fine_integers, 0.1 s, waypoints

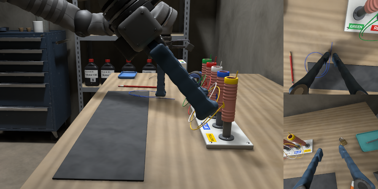R 599 -304 150, 64 -7 -76, -11 -99 0, 60. L 609 216 26, -1 0 -100, -20 -98 0, 11. Camera 483 -712 270, 6 96 -26, 100 -6 0
59918,-30368,15021,29083,-1567,10612,5955,60934,21599,2622,-31251,3198,101,1100

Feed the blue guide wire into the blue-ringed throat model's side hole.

59944,-30323,14998,29087,-1562,10622,5955,61122,21568,2636,-31213,3181,12,1100
